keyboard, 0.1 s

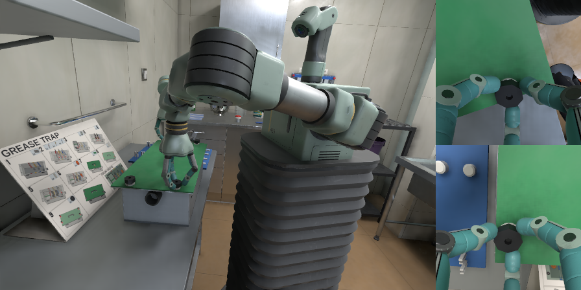R -220 316 1008, 0 100 -1, -48 0 -88, 29, tips 0 -22 146, 22 6 147, -17 16 146. L -102 315 580, 0 100 0, 100 0 7, 29, tips 0 23 147, 19 -8 146, -23 -7 147. Base. Camera 492, 2 32 95, 100 -7 0

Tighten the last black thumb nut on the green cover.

R> d3 r7 w1 z9 thumb 0 -6 0 index 6 4 0 middle -5 2 0 L> d2 r6 s3 z9 thumb 0 5 0 index 5 -4 0 middle -3 -4 0
